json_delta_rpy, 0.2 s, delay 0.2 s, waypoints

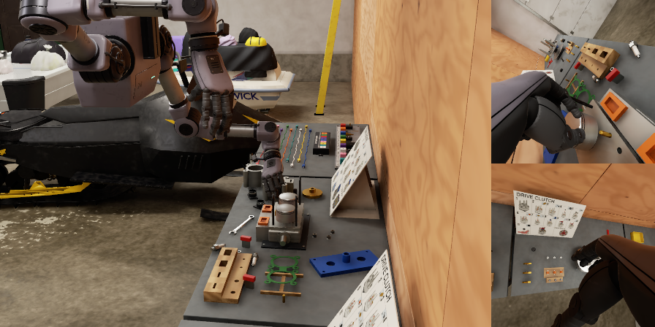R 377 -456 1452, -40 23 -89, 71 -54 -46, 96, tips 15 -12 123, 26 105 124, 5 106 125, -16 106 122, -40 102 103. L 441 276 950, 31 -21 -93, 14 97 -17, 6, tips 15 -31 124, 22 -61 125, 5 -44 74, -11 -41 66, -27 -38 59. Base. Camera 656 -1618 1753, -16 93 -33, 99 16 -2

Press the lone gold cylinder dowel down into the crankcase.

{"right": {"position": {"x": 0.0, "y": 0.0, "z": -0.2}, "rotation": {"roll": 0.4, "pitch": 0.2, "yaw": -0.1}, "thumb": {"thumb_x": -0.1, "thumb_y": 0.1, "thumb_z": 0.0}}, "left": {"position": {"x": 1.1, "y": 1.3, "z": 4.9}, "rotation": {"roll": 0.5, "pitch": 4.8, "yaw": 12.4}, "thumb": {"thumb_x": -0.1, "thumb_y": 0.1, "thumb_z": 0.3}, "index": {"index_x": -0.3, "index_y": 0.9, "index_z": 0.3}, "middle": {"middle_x": 0.0, "middle_y": 0.0, "middle_z": 0.1}, "ring": {"ring_x": -0.2, "ring_y": -0.1, "ring_z": -0.6}, "little": {"little_x": -0.3, "little_y": 0.0, "little_z": -0.6}}, "base": {"forward": 0.1, "left": 0.0, "turn_left": 0.0}}
